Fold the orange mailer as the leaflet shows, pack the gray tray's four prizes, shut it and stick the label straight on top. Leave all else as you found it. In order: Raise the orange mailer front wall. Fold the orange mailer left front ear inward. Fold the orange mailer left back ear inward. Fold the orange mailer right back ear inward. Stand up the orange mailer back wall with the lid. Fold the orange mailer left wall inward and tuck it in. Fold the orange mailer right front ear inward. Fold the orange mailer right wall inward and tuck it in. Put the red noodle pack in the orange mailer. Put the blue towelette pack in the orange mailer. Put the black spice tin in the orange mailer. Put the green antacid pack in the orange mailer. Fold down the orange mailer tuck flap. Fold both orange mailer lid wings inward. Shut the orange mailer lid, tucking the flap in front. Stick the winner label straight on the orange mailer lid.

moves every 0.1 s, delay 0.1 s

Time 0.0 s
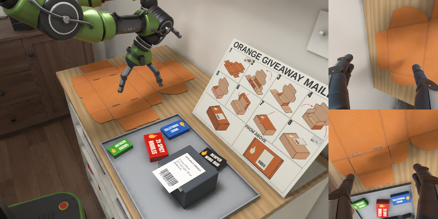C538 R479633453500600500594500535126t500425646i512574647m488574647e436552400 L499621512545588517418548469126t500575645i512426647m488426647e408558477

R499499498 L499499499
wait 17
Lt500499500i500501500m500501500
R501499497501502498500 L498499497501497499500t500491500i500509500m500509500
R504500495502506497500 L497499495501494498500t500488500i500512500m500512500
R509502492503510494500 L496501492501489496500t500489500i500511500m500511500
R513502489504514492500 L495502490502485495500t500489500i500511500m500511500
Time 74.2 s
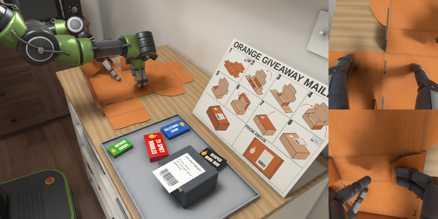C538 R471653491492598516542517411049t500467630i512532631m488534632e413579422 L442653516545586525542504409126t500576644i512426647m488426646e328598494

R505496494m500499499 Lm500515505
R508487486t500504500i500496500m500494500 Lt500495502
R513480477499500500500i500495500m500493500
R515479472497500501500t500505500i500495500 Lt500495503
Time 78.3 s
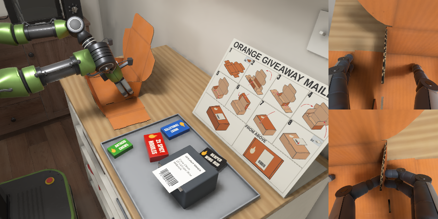C538 R463651466541589518541500409000t500493629i512511631m488508630e374598397 L442653516545586525542504409126t500575645i512426647m488425647e328598495

R496509500501499498500t500508496i500489495 Lm500523506
hold
hold
Lm500523506
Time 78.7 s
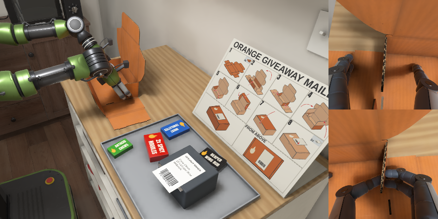C538 R463653466543588519541500409000t500493629i512511631m488507630e372599396 L442653516545586525542504409126t500576645i512426647m488425647e328598495

Lt500490504
R499505501500499501500t500507495i500490495
R499508501t500505496i500491496m500495497 Lm500524506
R499510501t500505497i500492496m500496497
R499512502t500504498i500492497
R500513502t500504498i500493497m500497498 Lt500489504
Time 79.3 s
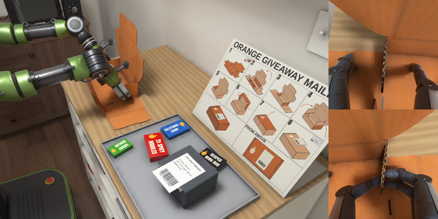C538 R462654466543588520542500409000t500492629i512511630m488507630e372599396 L442653516545586525542504409126t500576645i512426647m488426647e328598495

R500514502t500503498
R501514502m500498499
R501515502
R501513502t500503499m500499500
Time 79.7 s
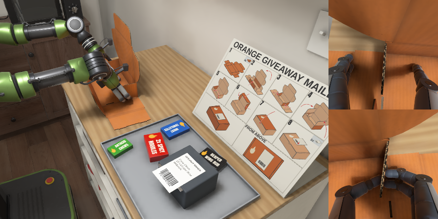C538 R462656466543588520542500409000t500492629i512512630m488507629e372598396 L442653516545586525542504409126t500576645i512426647m488425647e328598495

R501515502i500493498 Lt500489504
R501517502t500504498i500494499
Lt500488504
Lm500525506
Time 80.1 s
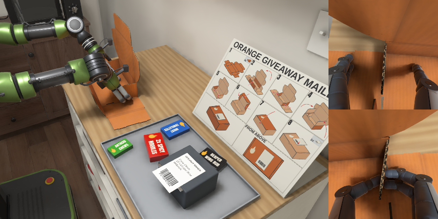C538 R462657466544588520542500409000t500492629i512511630m488507626e372598396 L442653516546585525542504409126t500576645i512426647m488425646e328598495

L499523499
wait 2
Lm500526506
R500517501
R500518501
R500519501 Lm500527506
hold
Lt500488505
hold
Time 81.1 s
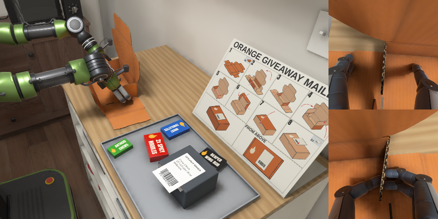C538 R462657466544588520542499409000t500492628i512512631m488507625e373598397 L442653516546585525542504409126t500576645i512426647m488425646e328598495

Lm500528507
Lt500487505
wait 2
R499512501500500501500t500508496i500491496m500496503
R499505501t500512492i500487493m500492500
R499500501500501500500t500515490i500485492m500490499 Lt500487504m500529507
R499496500
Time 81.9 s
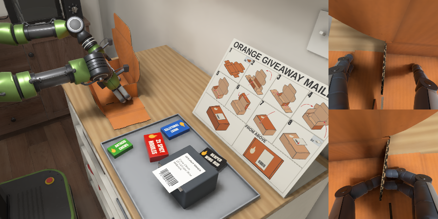C538 R462657466543588519542499409000t500493628i512511632m488507626e373599397 L442653516546586524542504409126t500575646i512426647m488425646e328598495

R499496501 Lm500529508
R500497501m500489496 L498522500
Lm500530508
hold
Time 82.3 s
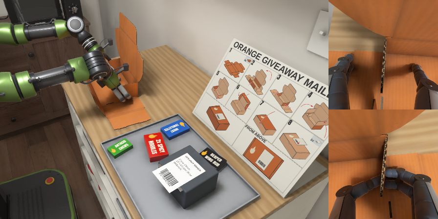C538 R462655466544588518541499409000t500493629i512511632m488508628e372599396 L442653516545586524542504409126t500575645i512426647m488425646e328598495

Rm500488494
Lm500531507
Lt500487505
R499502502t500512491i500487492m500489495
R499504502t500510493i500489493m500491496
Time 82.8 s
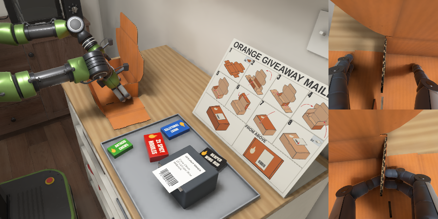C538 R462655466544588518541499409000t500493629i512511632m488508628e372599396 L442653516545586525542504409126t500576645i512426647m488425647e328598494

R499507502t500508495i500491495m500493497 Lt500486505
R499510501t500506495i500492495m500494497 Lm500531507
R499512501t500506496i500493496m500494498
R500513501t500505497m500495498
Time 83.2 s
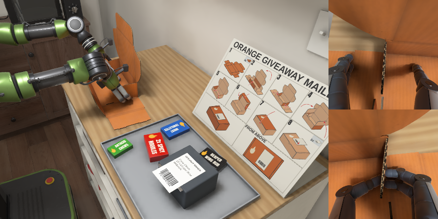C538 R462656466544588519540499409000t500493629i512511632m488507628e371599396 L442653516545586525542504409126t500576645i512426647m488425647e328598495

R500515501i500494498
R499517501t500505497i500494497m500498501
R499518501 Lm500532506
Lt500485505
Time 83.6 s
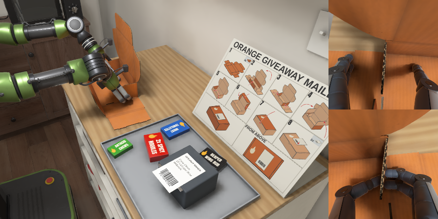C538 R462657466545587519541499409000t500492629i512511631m488507626e372598396 L442653516546585525542504409126t500576645i512426647m488425647e328598495

Rt500504498i500494498
Rm500498503
R499517501 Lm500527505
hold
Lm500526506
R499518501
R499519501 Lm500525506
R499520501
Lm500524506
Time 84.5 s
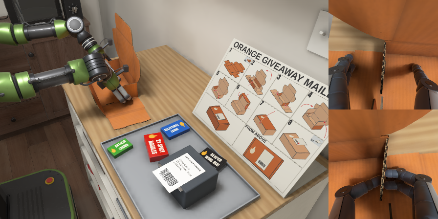C538 R462657466545587519541499409000t500492628i512511631m488508625e372598396 L442653515546585525542504409126t500575645i512426647m488428647e328598495

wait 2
Lt500486505m500523505
hold
Lm500522505
hold
Lm500521505
R498518501t500505498m500497504
R498512500500500501500t500509495i500490495m500494502 Lm500520505
R498506500500500500500t500514490i500486492m500490499
R498501500 Lm500519505
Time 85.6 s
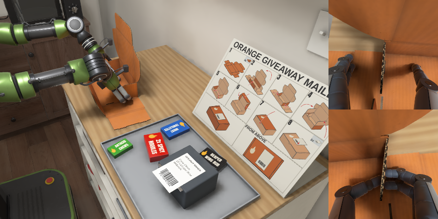C538 R462657466545588518541498409000t500493628i512511631m488507625e372599396 L442653515545586525542504409126t500575646i512426647m488428647e328598495

R498497500501501499500t500514490i500486492
R499497500 Lm500518505
L498522501t500487505
Rm500489495 Lm500518505
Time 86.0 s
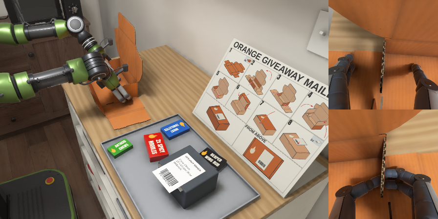C538 R462656465546587518540498408000t500493628i512510632m488508628e371599396 L442653515545586525541504409126t500574646i512426647m488428647e328599494

R498500502500499500500
Lm500517505
L498522501t500488504
R499501501
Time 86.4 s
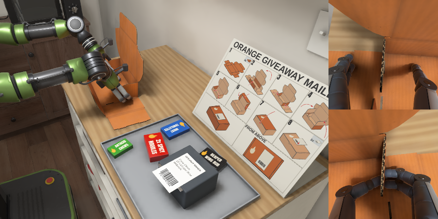C538 R462656465546587518540498408000t500493628i512510632m488508628e371599396 L442653515545586524541504409126t500574646i512426647m488427647e328598494

Rt500512491i500488492 Lm500516505
R499504501t500510494i500490494m500491497 Lt500489504
R498507502t500508495i500492495m500493497 Lt500489503m500516504
R499509502t500507496i500493496m500494498 Lt500490503
R499511501t500506496i500494496
R499513501t500505497i500494497m500495498
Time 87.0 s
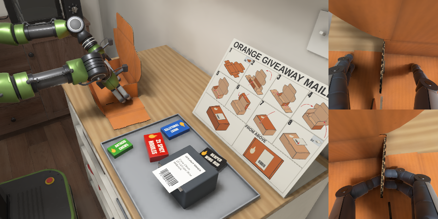C538 R462656465546587518540498408000t500493629i512510631m488507628e371599396 L442653515545586524541504409126t500574646i512426647m488427647e328598495

R499516501i500495497 Lt500490504m500515505
R499518501m500497501
R499518501t500504498 Lt500491504
Rm500498503 L498523501m500514504
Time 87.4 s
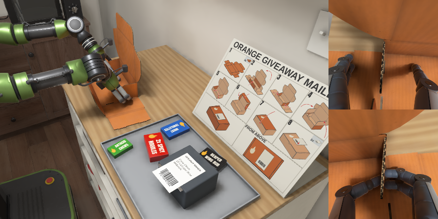C538 R462657465547586519540498408000t500493629i512510631m488508626e371599396 L442653515546585525541504409126t500574646i512426647m488428647e328598495

Lt500491503
Lm500513504
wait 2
R498519501 L497519501t500490500i500508499m500511500
L496515501t500488500i500512500m500512500
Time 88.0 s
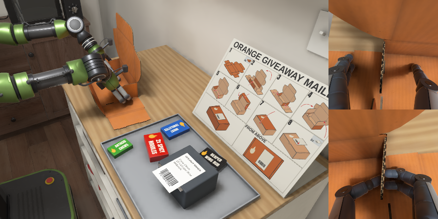C538 R463657465546587518540498408000t500492629i512510630m488508626e371599396 L442653515546585525541504409126t500574646i512426647m488428647e328598495

R498520501 L495507500i500511500m500512500
L494498499t500483502i500511499m500516501
R498519500 L493488499t500482503i500511500m500517502
R498518500 L494478500t500484502i500511500m500500501
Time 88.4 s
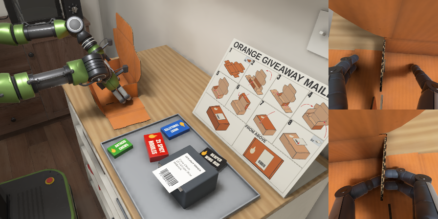C538 R463657465546587518540498408000t500493628i512511630m488508625e371599396 L441653515543586525542505409108t500565645i512442647m488438646e327599494

L494470499t500487500i500512500
L493467499501500501500t500489500i500512497
L492467499t500489496i500512493
L492467499t500488490i500513486
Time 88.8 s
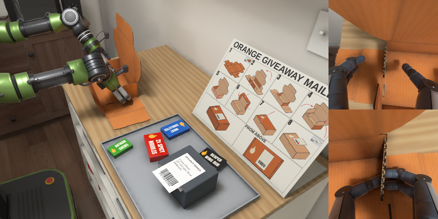C538 R463657465546587518540498408000t500493628i512511630m488508625e371599396 L438644515543586526542507409087t500549646i512454646m488436647e325599493

L491469501500500502500t500487485i500508489
L491473504499500503500t500494492i500503493
L491480510496500505500t500496493i500501496
L490488516494500507500t500497500i500503499m500506501
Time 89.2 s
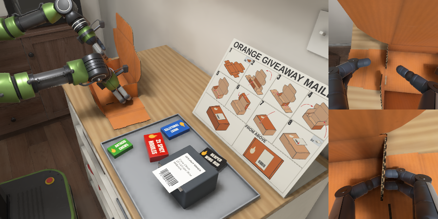C538 R463657465546587518540498408000t500493628i512511630m488508625e371599396 L435632514542587526542508409067t500535633i512467633m488435647e323599493

L489497523492500510500t500488497i500509497m500516502
L488502528490500512500t500499498i500500499m500507500
L487506530489500513500m500509499
L487507531488500513500m500508499
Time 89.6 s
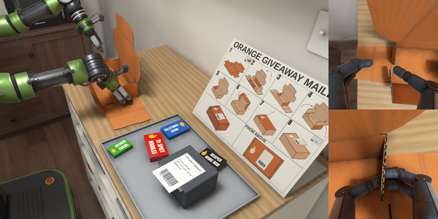C538 R463657465546587518540498408000t500493628i512511630m488508625e371599396 L430630521533593519541504409052t500528631i512472631m488446648e328598496

L487507531489500513500m500510499
L487507531489500513500m500511494
L487507530489500513500m500512490
L488508528489500512500i500501500m500512487
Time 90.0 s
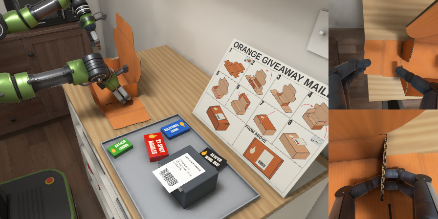C538 R463657465546587518540498408000t500493628i512511630m488508625e371599396 L424632532516599504541497409052t500533630i512468631m488458644e337596504

L490510524491500510500t500492497i500506499m500505503
L493514518493500508500t500501500i500499500m500499500
L496518511t500502500i500499500m500502494
L499521506498500503500
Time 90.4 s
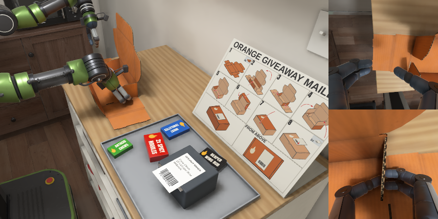C538 R463657466546587518540498408000t500493628i512511630m488508625e371599396 L421635539506600494541492409044t500529628i512471630m488465641e342594509

L501523502
L501524501i500499500
L501525500
L501525500
